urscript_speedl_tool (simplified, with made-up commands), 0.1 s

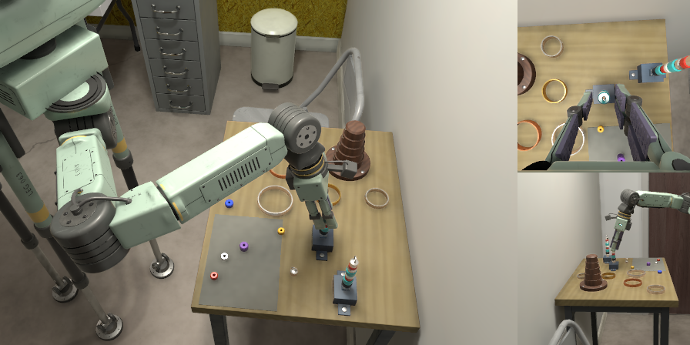R 145 764 534, 33 94 -5, -15 0 -99, 36. Base. Camera 875, 1 77 64, 100 -1 0

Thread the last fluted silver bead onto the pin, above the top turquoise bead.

speedl(in_tool([-0.035, -0.003, -0.031, 0.00, 0.00, 0.00]), a=5)
rq_move(179)
set_base([0.000, 0.000, 0.00])
